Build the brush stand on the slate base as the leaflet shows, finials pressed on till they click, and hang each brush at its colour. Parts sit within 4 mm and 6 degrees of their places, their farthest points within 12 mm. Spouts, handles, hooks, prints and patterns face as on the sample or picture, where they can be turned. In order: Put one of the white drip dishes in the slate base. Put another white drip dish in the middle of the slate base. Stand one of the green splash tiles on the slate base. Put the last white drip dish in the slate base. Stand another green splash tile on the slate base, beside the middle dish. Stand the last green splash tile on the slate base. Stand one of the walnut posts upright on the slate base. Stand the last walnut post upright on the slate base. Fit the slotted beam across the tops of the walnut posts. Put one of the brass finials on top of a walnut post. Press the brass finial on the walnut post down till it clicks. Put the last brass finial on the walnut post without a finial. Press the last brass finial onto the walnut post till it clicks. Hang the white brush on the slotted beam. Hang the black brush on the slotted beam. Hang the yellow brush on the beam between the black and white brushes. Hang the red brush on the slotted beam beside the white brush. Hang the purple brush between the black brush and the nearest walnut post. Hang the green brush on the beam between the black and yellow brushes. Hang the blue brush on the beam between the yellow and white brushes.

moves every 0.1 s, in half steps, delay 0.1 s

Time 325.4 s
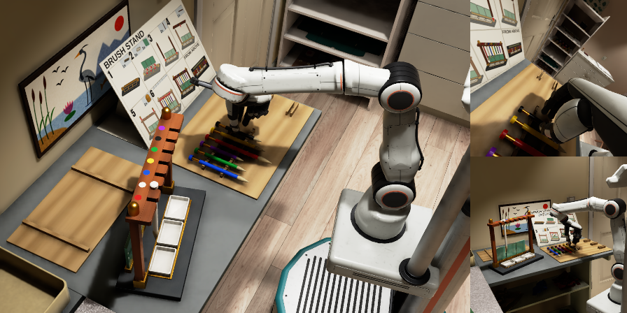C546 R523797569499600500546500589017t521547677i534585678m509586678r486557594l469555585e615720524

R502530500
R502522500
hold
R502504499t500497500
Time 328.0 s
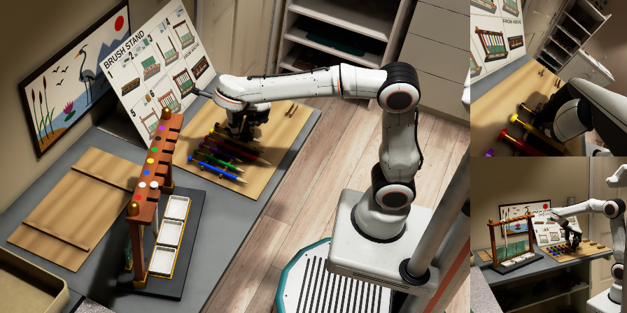C546 R524804569499600500546500589009t521548677i534578679m509578679r486557594l469555585e614720524

R502496500t504535486i496485493m499486492r500500496
R502484500t504533487r500500496l501501496
R502466500i496484494r500500496l501501496
R500442492501500504500r500501496
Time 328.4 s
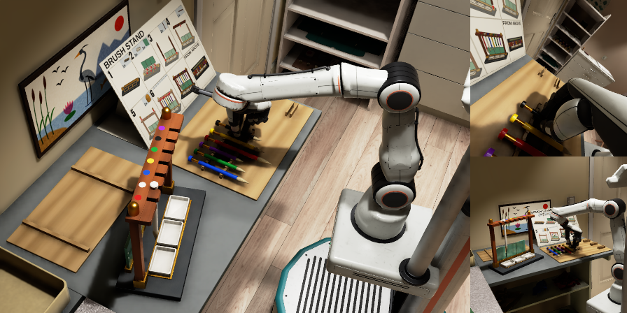C546 R524802569499600500546500589005t521552677i533579678m509579678r486557589l470557580e614720524

R497426479506500510500r500501496l500501497
R495436455509500521500r500501496l500501497
R491456436515500531500
R491466426517500533500i497483493r500501496l500501497
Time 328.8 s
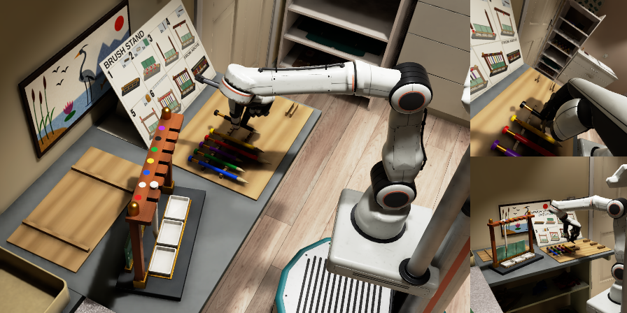C546 R522788562488599506546501589005t521552677i533579678m509579678r486558584l470558575e620719523

R490468425517500533500
R487470429516500535500
R487470427516500535500r499502498l500501499
R489470427516498535500
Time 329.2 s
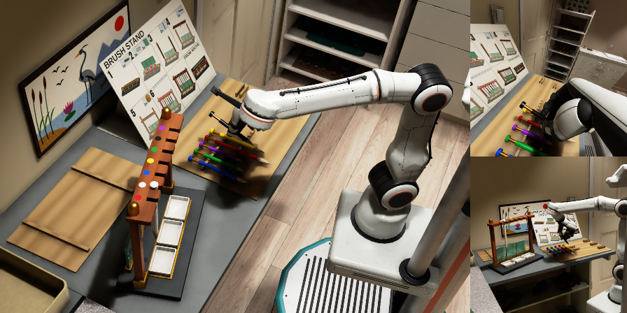C546 R517781546463591519546500589005t521552677i534578678m509579678r486559580l469559573e630718521

R487472429516498535500
R487472429514498534500
R484474430515498532500
R485472428517500533500
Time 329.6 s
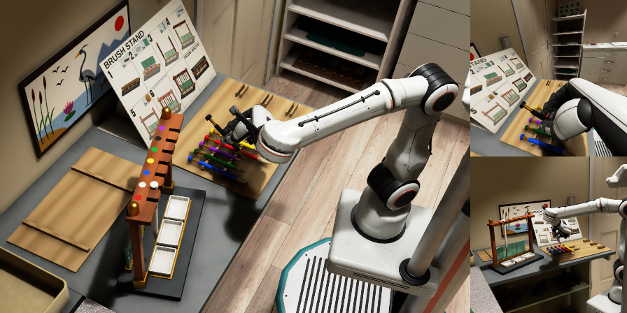C546 R513774531440575530545500589005t521552677i534578678m509579678r486561579l469560572e633718522

R484474430517500533500
R484476430516498535500
R484476430516498535500
R482476430516498535500
